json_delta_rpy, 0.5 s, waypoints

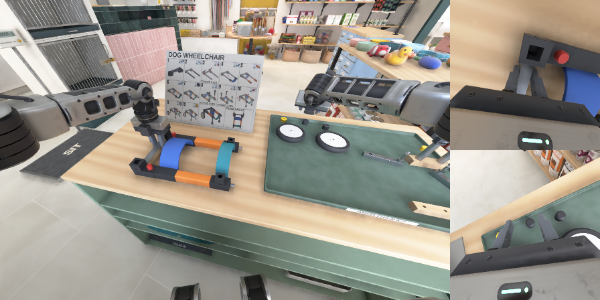R 664 -432 89, 59 -44 -68, -59 -81 1, 52. L 592 186 16, 0 0 -100, -33 -94 0, 23. Base. Head -7 43. Camera 122 -10 409, 72 -9 -69, -12 -99 0

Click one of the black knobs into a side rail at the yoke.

{"right": {"position": {"x": 8.2, "y": -16.1, "z": -0.7}, "rotation": {"roll": -0.9, "pitch": -2.7, "yaw": -0.8}}, "left": {"position": {"x": 0.1, "y": 0.0, "z": -0.3}, "rotation": {"roll": 0.1, "pitch": 0.0, "yaw": 0.0}, "grip": 0.00}}
